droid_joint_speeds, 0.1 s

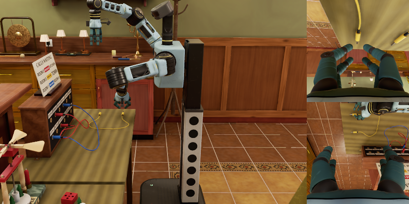R joints 144 7 -122 60 146 -102 -47, 471 -55 478, 0 0 -100, 0 100 0, 112, tips 19 -66 131, 19 66 131, -19 66 131, -19 -66 131. L joints 84 32 -114 123 60 -33 -74, 326 -61 81, 4 -62 -79, 100 7 0, 23, tips 19 20 131, 19 -19 131, -19 -19 131, -19 19 131. Torso joints 713. Base. Camera 165 1859 749, -2 -95 -32, -100 2 1

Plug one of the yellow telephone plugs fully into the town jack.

[0.00, 0.00, 0.00, 0.00, 0.00, 0.00, 0.00, 0.00, 0.000, 0.000, 0.000, 0.000, 0.000, 0.000, 0.000, 0.000, 0.000, 0.000, 0.000, 0.000, -0.08, -0.15, -0.06, -0.21, 0.03, 0.11, -0.14, 0.80, 0.000, 0.000, 0.000, 0.000, 0.000, 0.000, 0.000, 0.000, 0.000, 0.000, 0.000, 0.000, 0.000, 0.000, 0.000, 0.00]
